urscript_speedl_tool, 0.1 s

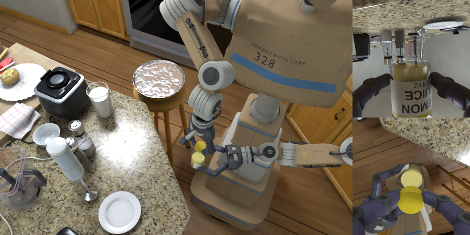R 75 786 447, 0 100 0, -67 0 74, 25, tips 0 -21 145, 0 20 145. L 83 893 450, -98 18 -5, 5 0 -100, 46, tips 0 30 145, 0 -32 146. Camera 1024, 0 81 58, 100 0 0

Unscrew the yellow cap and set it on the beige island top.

speedl(in_tool([-0.001, -0.008, -0.002, -0.01, 0.00, -1.94]), a=5) # right
rq_move(236) # right
set_thumb([0.000, 0.000, 0.000]) # right
set_index([0.000, 0.000, 0.000]) # right
speedl(in_tool([0.000, 0.000, 0.000, 0.00, 0.00, 0.00]), a=5) # left
rq_move(192) # left
set_thumb([0.000, 0.000, 0.000]) # left
set_index([0.000, 0.000, 0.000]) # left
